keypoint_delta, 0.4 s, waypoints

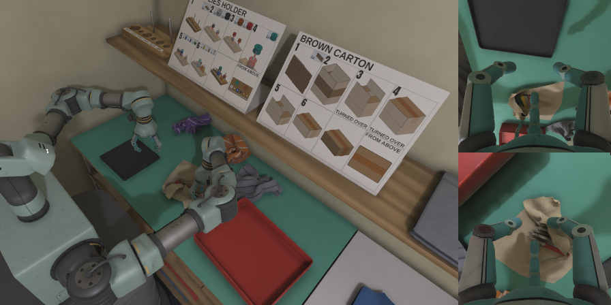R -49 985 716, -17 96 -21, -90 -6 43, 49, tips 0 -33 147, 28 16 147, -28 16 147. L -292 924 922, 0 100 0, 7 0 100, 70, tips 0 42 147, 37 -21 147, -37 -21 146. Base. Camera 1043, 4 71 70, 100 -6 0

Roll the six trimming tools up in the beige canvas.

R504475479516504514505505513t500500500i501500500m499500500 L500500500500500505500500496t500500500i500500500m499500500 B500500500
